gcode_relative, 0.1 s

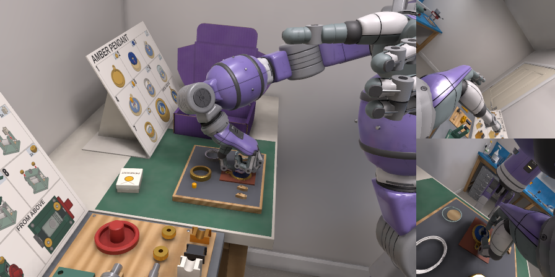R 446 -113 25, -4 1 -100, -99 12 4, 9, tips 17 29 106, 18 64 108, 6 43 69, -10 41 61. L 434 349 458, 93 36 -2, 36 -93 -3, 96, tips 15 12 123, 21 -106 124, 4 -106 125, -13 -107 122. Base. Camera 536 660 540, -1 -88 -48, -100 -2 5

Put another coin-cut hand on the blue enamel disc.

T1 G91 G1 X0.0 Y0.0 Z-1.0 A0.0 B0.0 C0.0 S6.3
